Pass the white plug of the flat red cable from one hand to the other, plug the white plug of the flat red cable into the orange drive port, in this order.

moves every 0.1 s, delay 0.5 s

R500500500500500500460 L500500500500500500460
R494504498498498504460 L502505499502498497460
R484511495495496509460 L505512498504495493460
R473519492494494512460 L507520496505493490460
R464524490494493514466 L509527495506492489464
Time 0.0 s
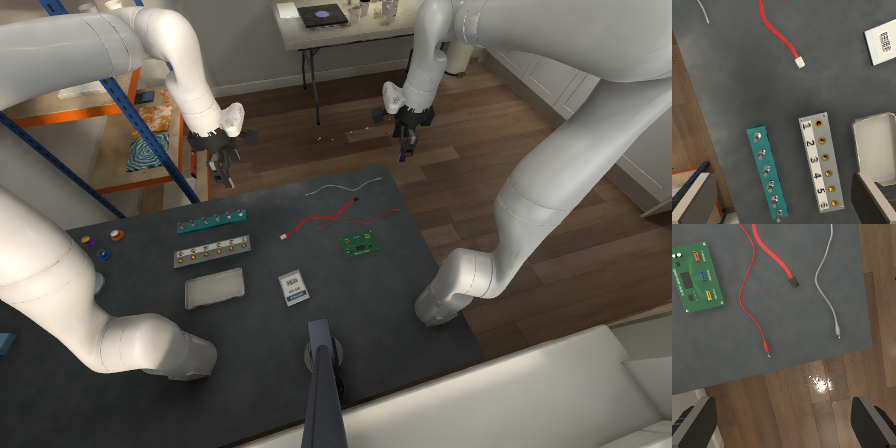C558 R541638398493600506495494600085e574533324 L432636372504600500505500400085e401536301

R461527489494494514500 L510531494506492489500
R461528488494494514500 L511533493505492488500
R459527488494494515500 L511533494505492488500
R461526488495494514500 L511533494505492488500
R463525489495494514500 L510532494505493489500
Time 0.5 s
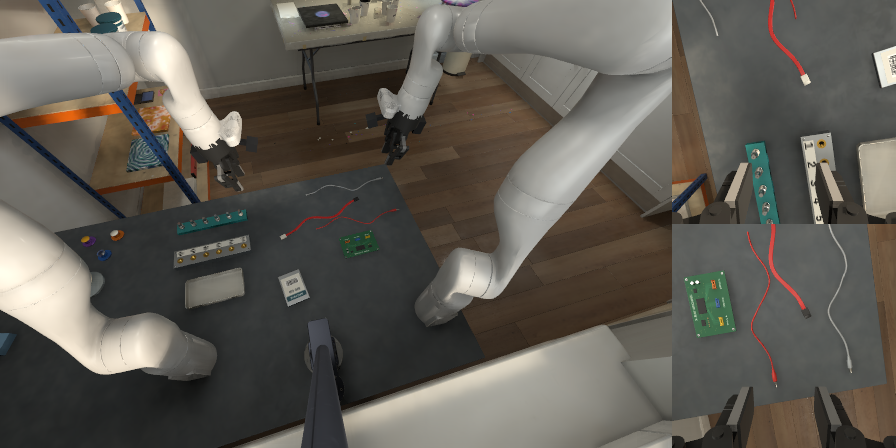C558 R533644395480598498488500599035e576534329 L434643371515599507513505401036e400535297

R464524489496495514500 L509530494504493489500
R467522490496496513500 L509528495504494489500
R469519491497496512500 L507526495503494490500
R473518492497497511500 L506524496503495491500
R474517491497497510500 L506523496503496492500
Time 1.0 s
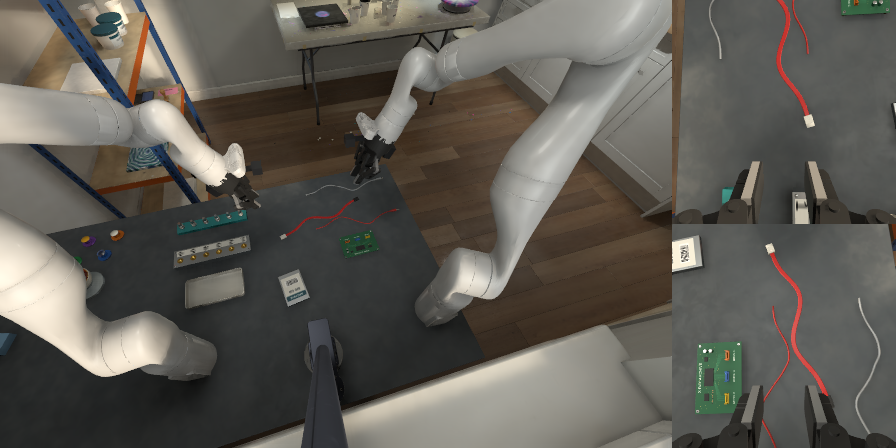C558 R511659388457589483475506597029e581541347 L440661368533593519529509405029e396535296

R475517492498497510500 L506522496502495492500
R474516491498497510500 L506522496502495492500
R475516492498497510500 L506522497502496492500
R472518490498497511500 L506524497502496490500e444568537
R468521489497497513500 L507526498502495489500e447578535
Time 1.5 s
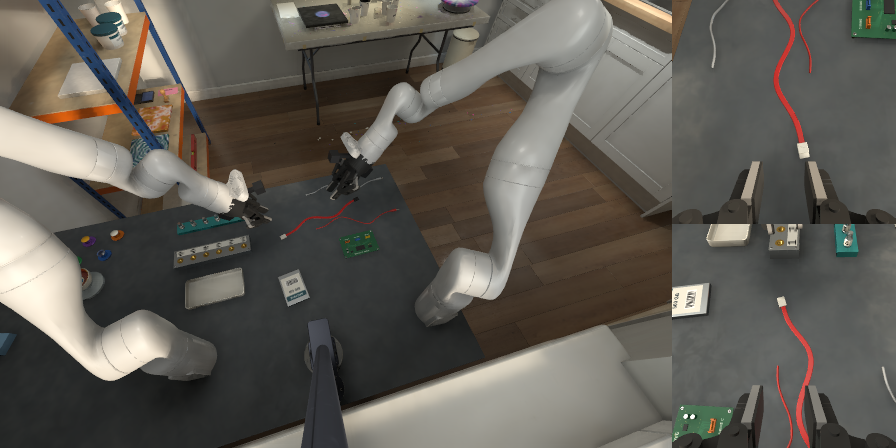C558 R494670383440576473466507594029e587554368 L445676365546584528540508409029e379542308

R468519487497496514500 L507524498502495489500e456579529
R472516489497496515500 L505521499502496491500
R481511492497498512500 L503515499501497494500
R492505497498500506500 L501507499
R498500500500500502500 L500502499500500499500
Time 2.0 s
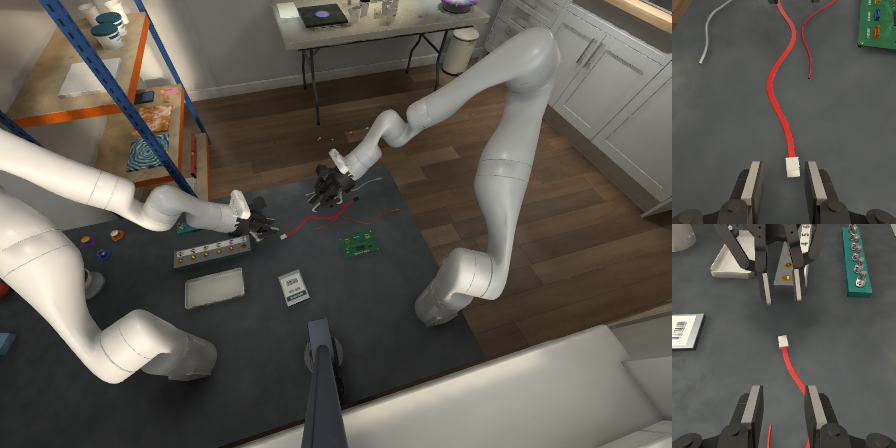C558 R479679378429561466459504591029e591574386 L448689363556575535548504413029e350569328

hold
hold
hold
L501506501500500500494
L503512502
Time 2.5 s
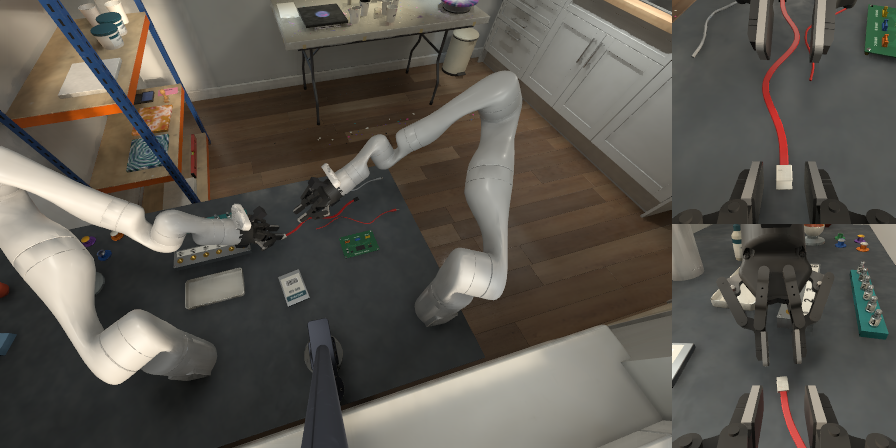C558 R469685374421545459455500589029e595602400 L450696363563567539553500415029e334599337

L503513501500499500500
L502511501
L501509500
L500507501
hold
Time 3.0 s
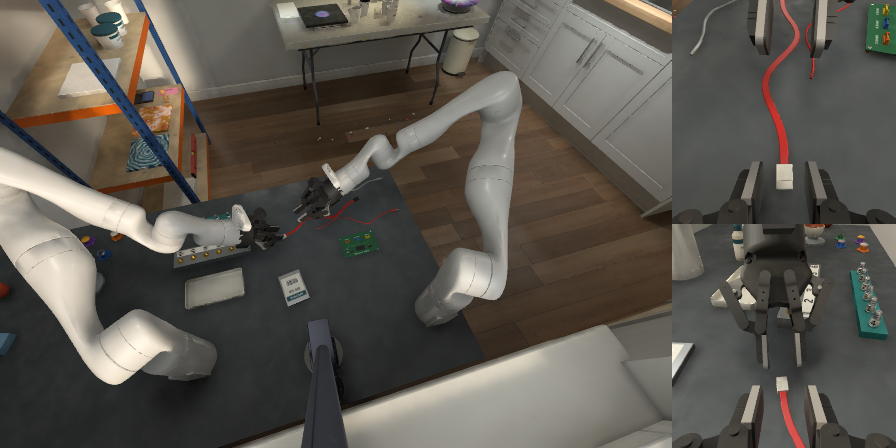C558 R469685374421545459454500589029e595602401 L450698363563567539553499415029e334601337

L500501500
hold
L500500500500500500477
L500500500
hold
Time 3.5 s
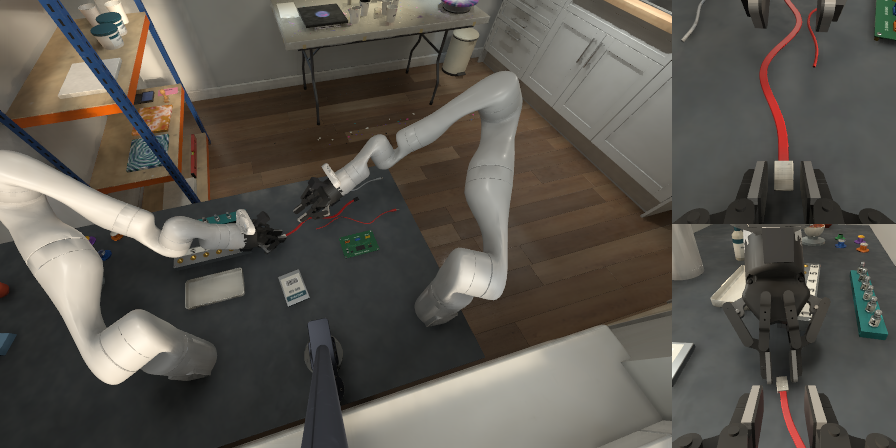C558 R469685374421545459454500589029e595602401 L451703364563567540554500416023e334609341

hold
hold
hold
hold
hold
L501491500502502497500
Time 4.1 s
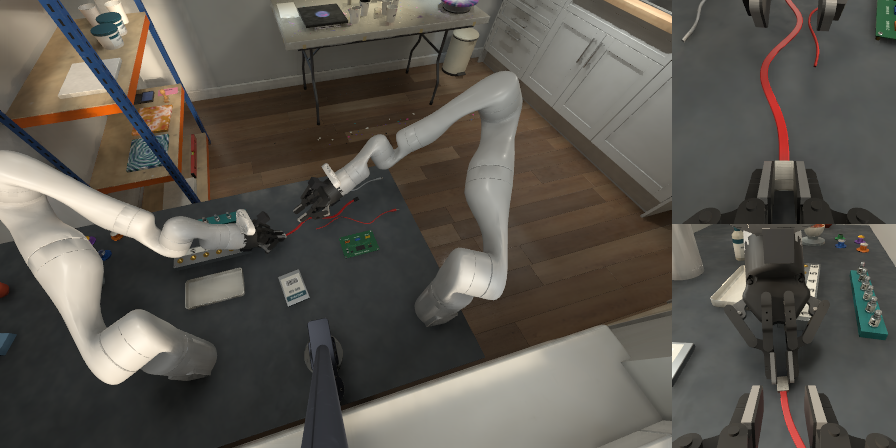C558 R469685374421545459454500589029e595602401 L451703364563567540554500416013e334609341

L502481501504504494500
L504473503504504493500
L506470505504504493500
L509474507504504493500
L509481507504504493500
L506490504503502495500
L502497502
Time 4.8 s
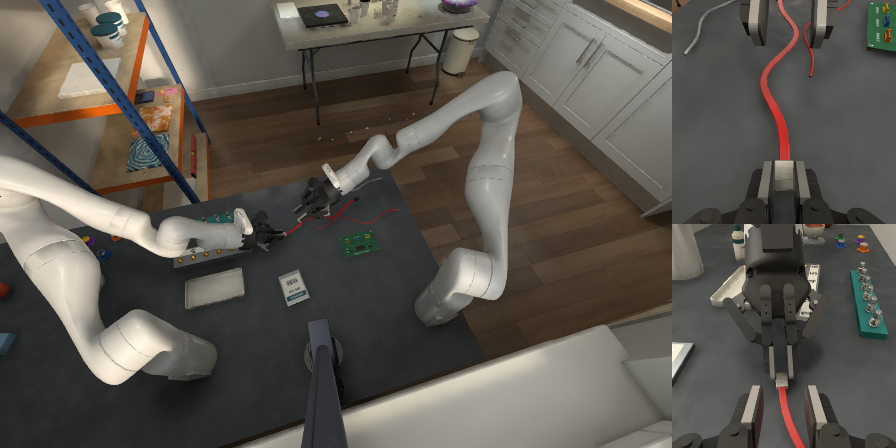C558 R469685374421545459454500589029e595602400 L451699364566563540552500414013e330610337

hold
hold
R495506498500500500494
R489511495500500501500
R487512493
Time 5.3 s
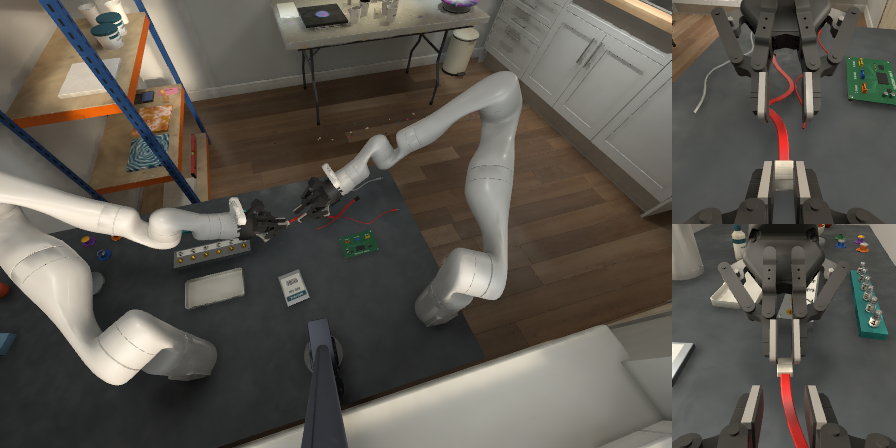C558 R469685374421545459454500589029e595602401 L455688367575553540546501411013e325610330

R488508495
R490505496
R492503496
hold
hold
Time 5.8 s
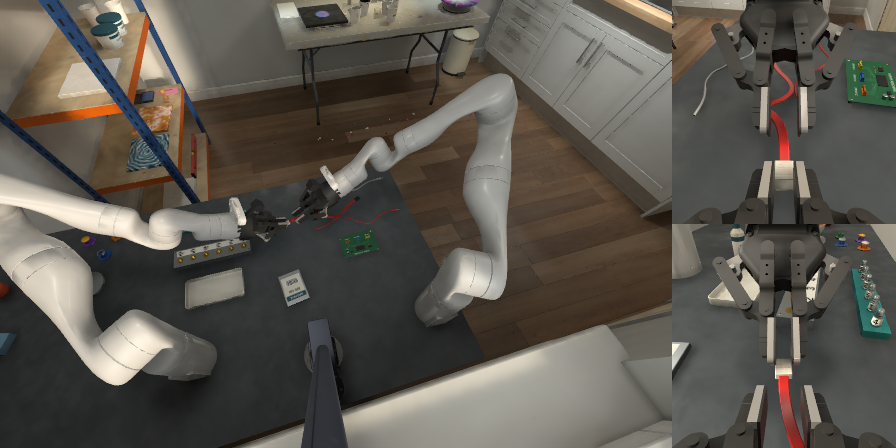C558 R466688372421545459454500589023e593605402 L455688367576552540546501411013e325611331

R500500500500500500477
hold
hold
hold
hold
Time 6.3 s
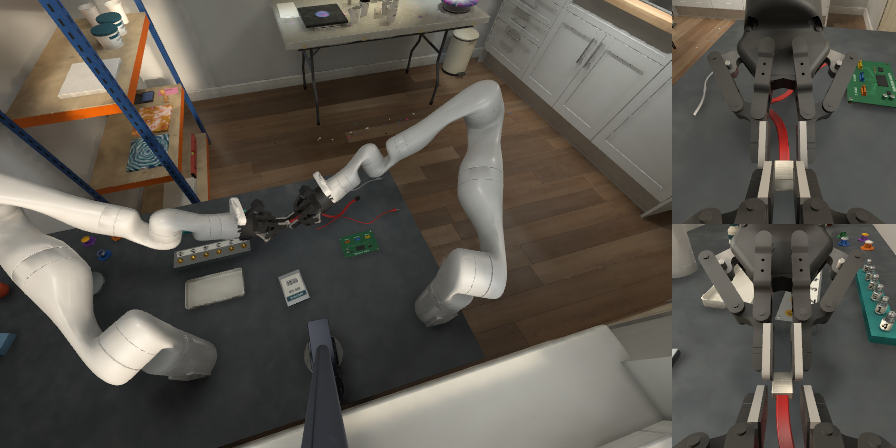C558 R462691370420545459454500589023e589609404 L455688367576552540546501411013e325611330

hold
L500500500500501499521
hold
L500499499500500500500
hold
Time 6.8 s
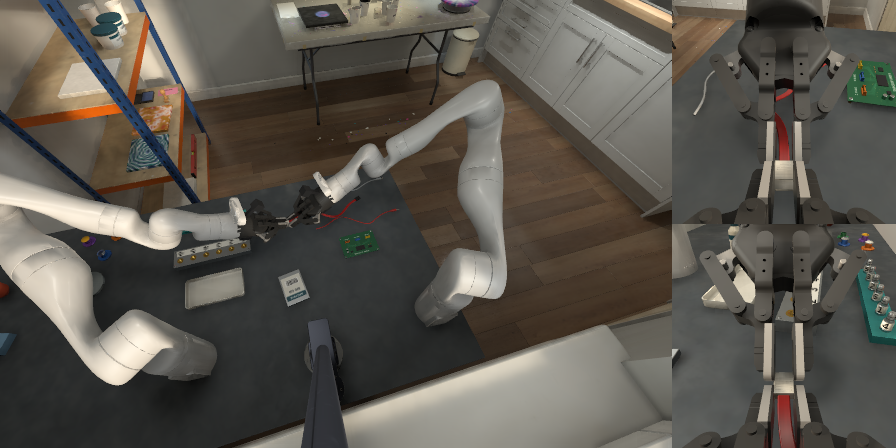C558 R462691370420545459454500589013e590609404 L455688367575552540546501411013e325611330

L500500501
hold
R502500499504499500500 L495497497499500502500
R506499499512497498500 L485489492497500504500
R510497499517496497500 L474481487497500506500
R511497497518495496500 L466474483496500507500
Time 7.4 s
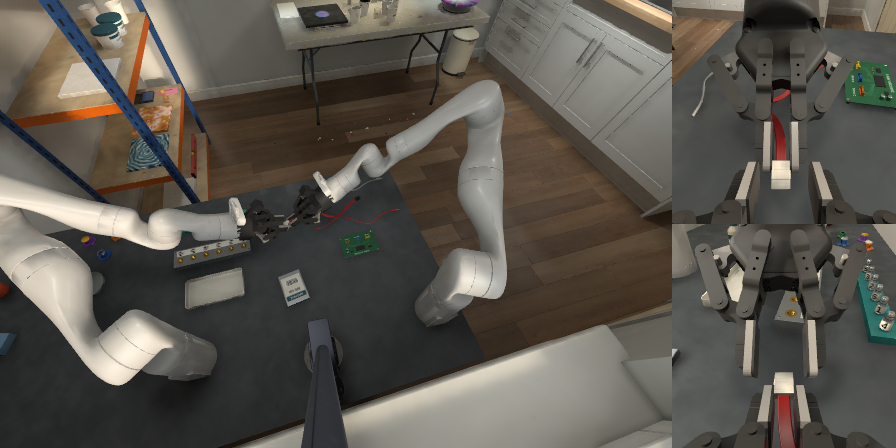C558 R462691370420545459454500589013e590609404 L455687367576552539546500411034e324611330

R513497496517494495500 L466474482496500508500
R516496496517494495500 L471477485496500507500
R519496496517494495500 L481485490496500505500
R520496495517493495500 L492494496
R520495496516493494500
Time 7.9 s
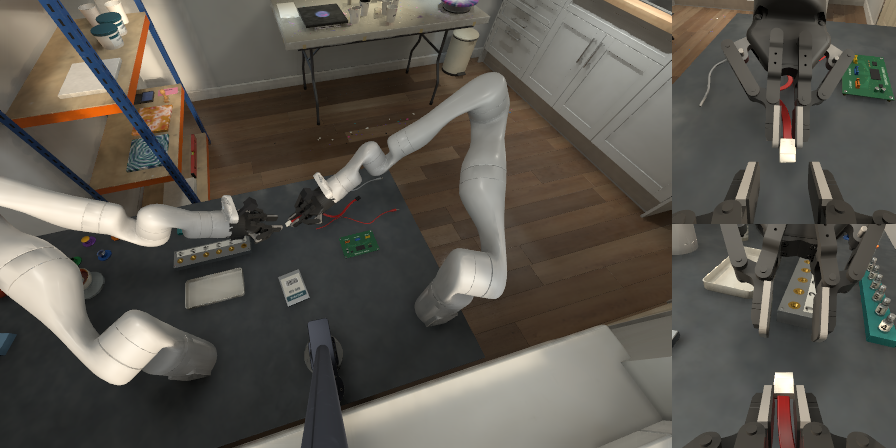C558 R464690370423552464451487586013e589602402 L449683363573557538546500411034e325596322

R520496495515492493500 L500500501
R520496495516492493500
R520497494515492493500
R520497495515491493500
R521497495514490492500
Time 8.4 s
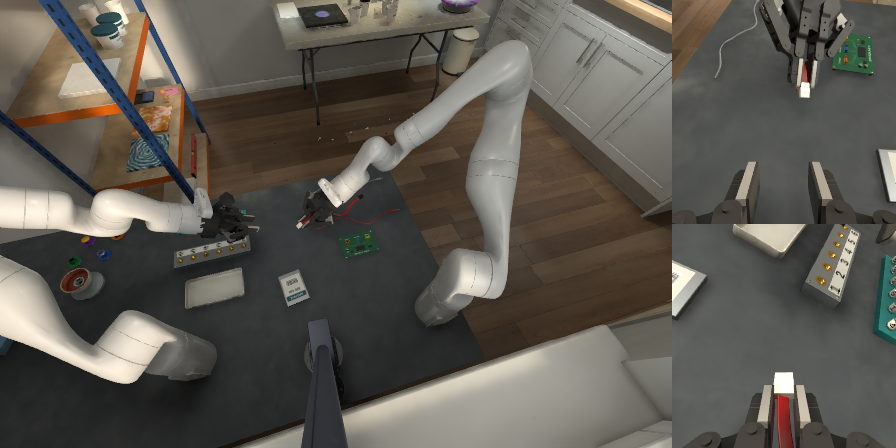C558 R473688368431568475440465572013e586581392 L436673356566567534547499412034e332569299

R521497496514491492500
R521499495514491492500
R521500495513490491500
R521500495513490490500
R521502495513490490500
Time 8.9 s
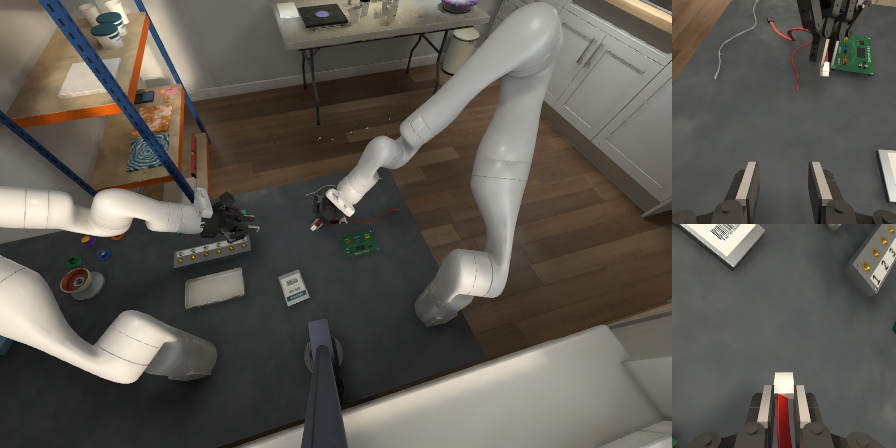C558 R484686365443581488425455549013e579560376 L436673357566567534546499411034e332569299

R520504495512489490500
R518506496511490490500
R514506497510491490500
R511506497509492490500
R508506499508493491500
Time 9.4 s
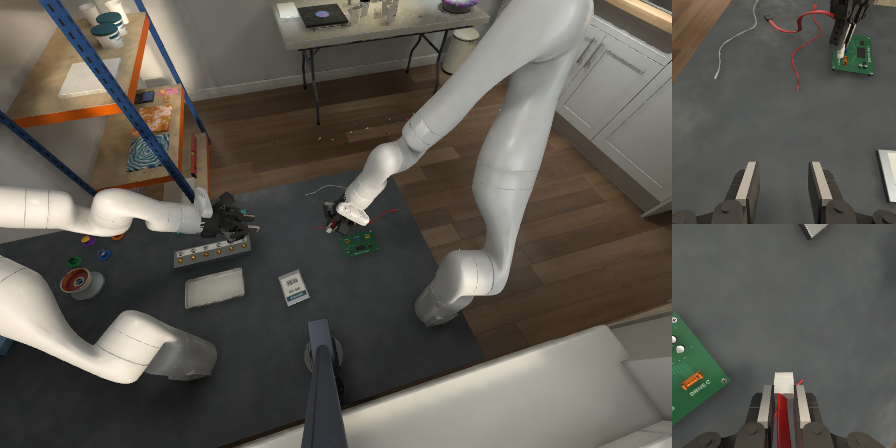C558 R496686363458591501412459522013e568545357 L437673357566567534546499411034e332569299

R506507499507493491500
R505507499506493491500
R503506500506492491500
R502506500507492491500
R502506500507492491500
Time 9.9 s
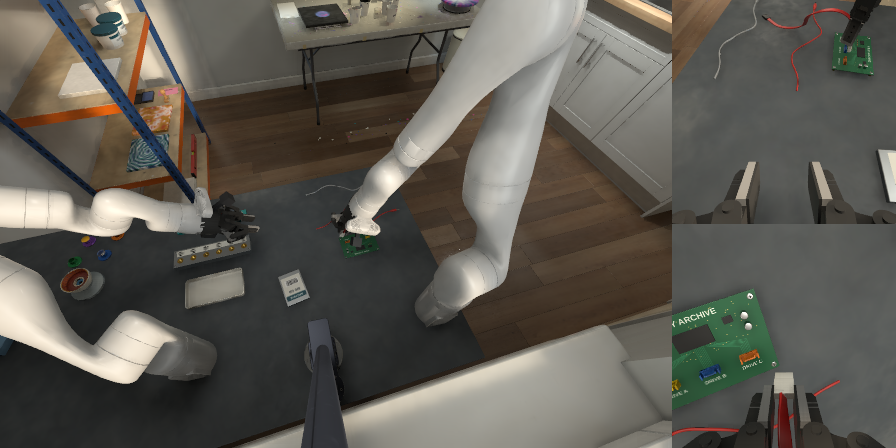C558 R505689361472595513404472497013e552539341 L437673357566567534546499411034e332569299

R502506501506493491500
R501505501505494492500
R500504500
R500502500
hold
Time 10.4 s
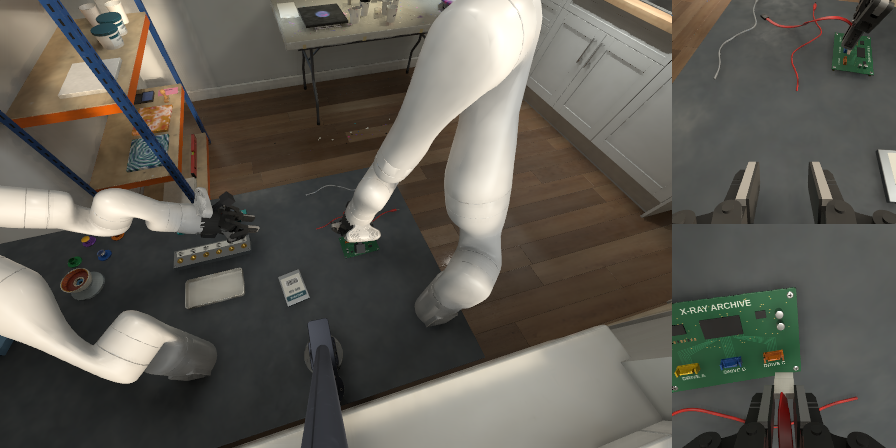C558 R507692360483597520403487482013e534540328 L436673357566567534546499411034e332569299

hold
hold
hold
R500503499501501500500
R500506498
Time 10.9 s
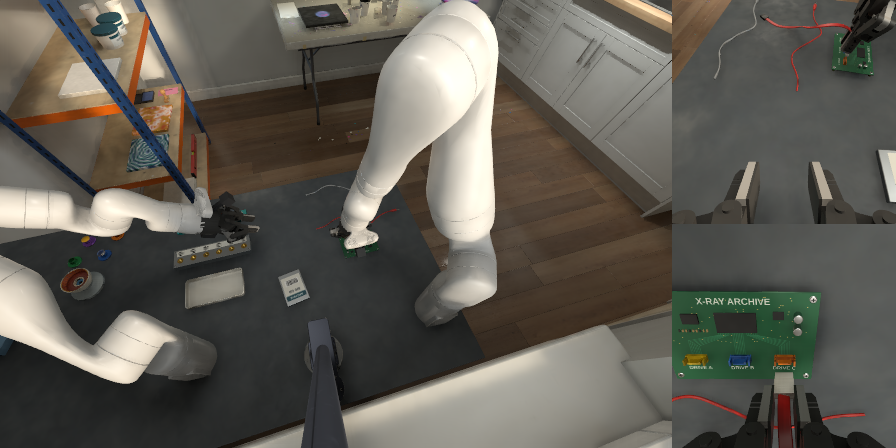C558 R508694361492596526404500472013e523542319 L437673357566567534546499411034e332569299

R500506498
R499505500
R500505500
R500505500
R500506500
R500507500
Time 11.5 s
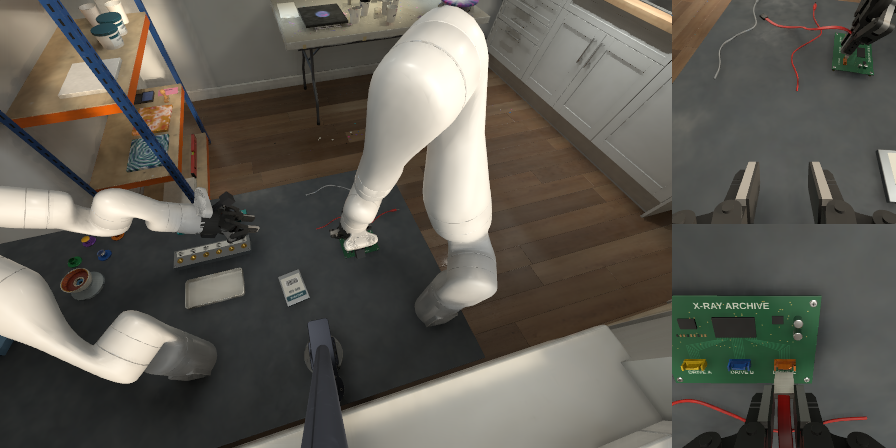C558 R508696360493596527404500473013e521543318 L437673357566567534546499411034e332569299

R500507500
R500508500
hold
hold
hold
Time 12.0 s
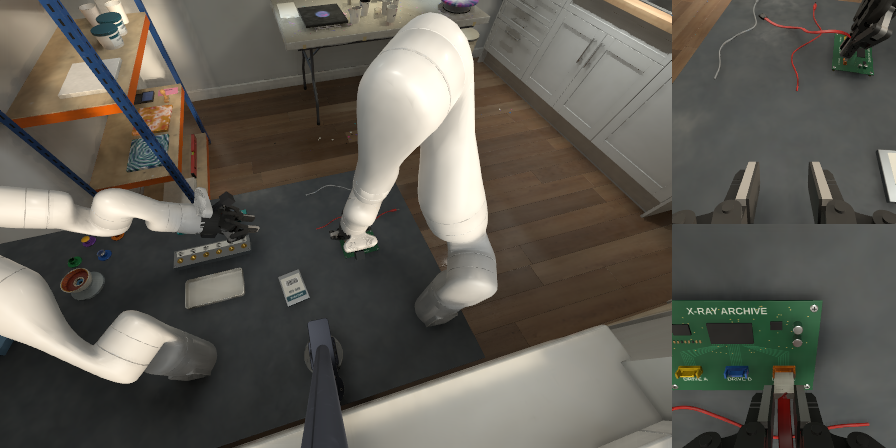C558 R508698360492596528404500473013e518545319 L436673357566567534546499411034e332569299

R500502500
R500500500
hold
hold
R500499500500500500517
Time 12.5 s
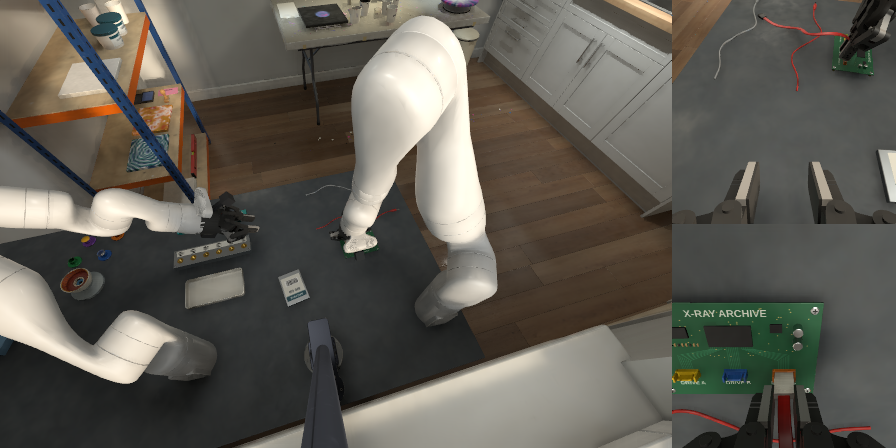C558 R508698360492596528404500473013e517545319 L436673357566567534546499411034e332569299

hold
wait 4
R500499499
R501491497
R501481495
R501468494
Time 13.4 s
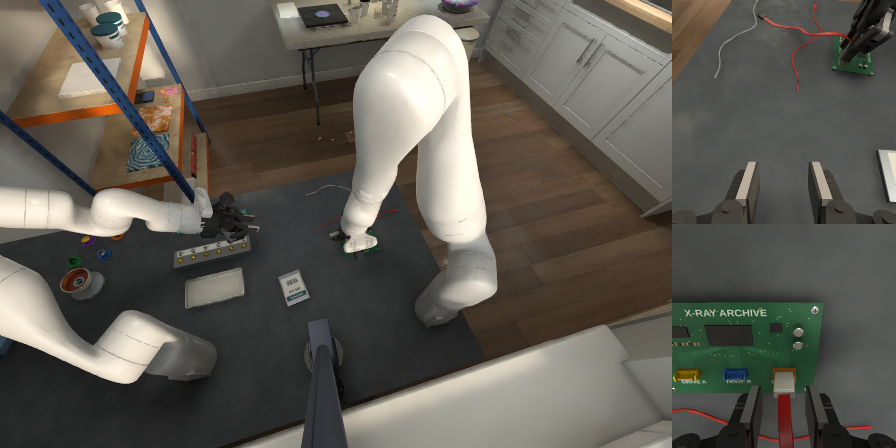C558 R508698360492596527404500473030e518545319 L437673357566567534546499411034e332569299

R502459494
R501456495
R501459496
R500473499
R500491500
R500500500
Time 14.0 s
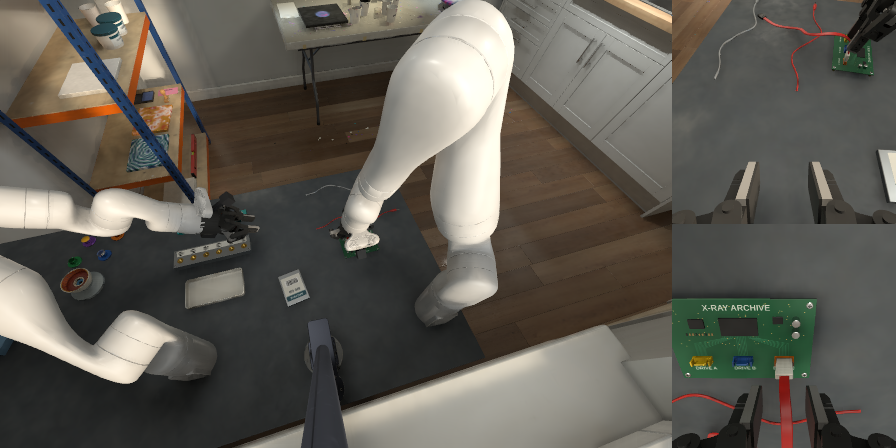C558 R508692359492596527404500473030e529539314 L437673357566567534546499411034e332569299

hold
R500500500
hold
hold
hold
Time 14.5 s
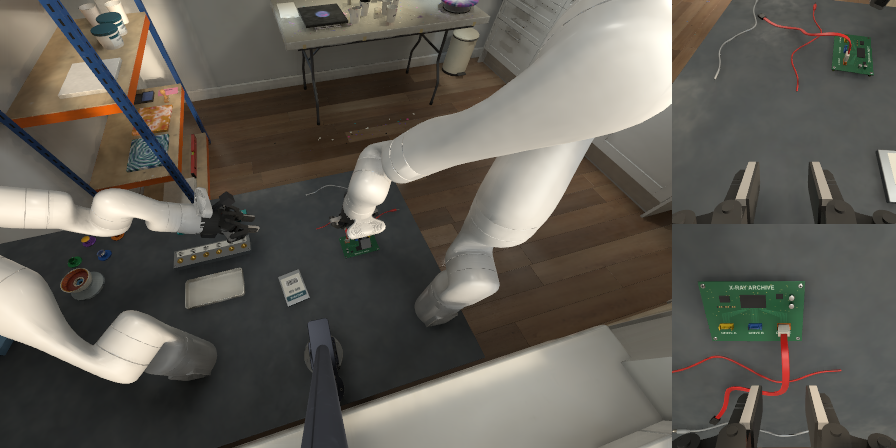C558 R509673356492596527404500473030e552532307 L437673357566566534546499411034e332569299

hold
hold
hold
hold
hold
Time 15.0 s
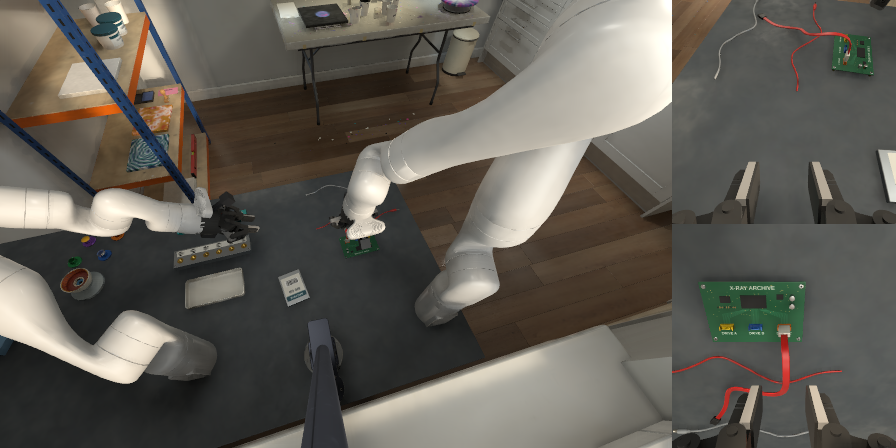C558 R509673356492596527404500473030e551532307 L436673357566567534546499411034e332569299

hold
hold
hold
hold
hold
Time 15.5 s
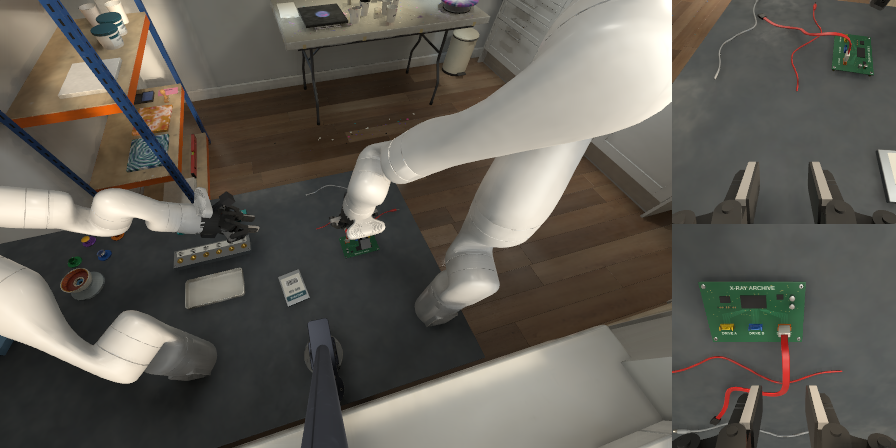C558 R509673356492596527404500473030e551532307 L436673357566567534546499411034e332569299

done
